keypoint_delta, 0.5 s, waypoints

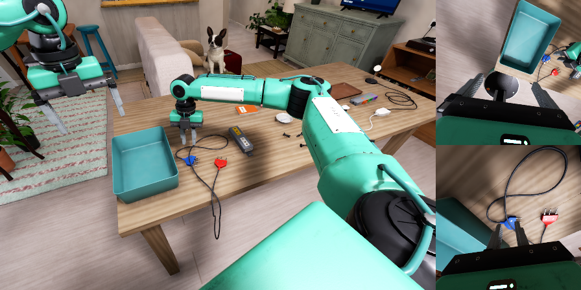R -110 502 543, 0 99 -16, 100 0 -6, 28. L -282 259 356, 0 100 0, 84 0 55, 110. Camera 581, 0 69 72, 100 0 0

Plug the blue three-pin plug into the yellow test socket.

R497522501498499500498500499 L500500500501499500501499500
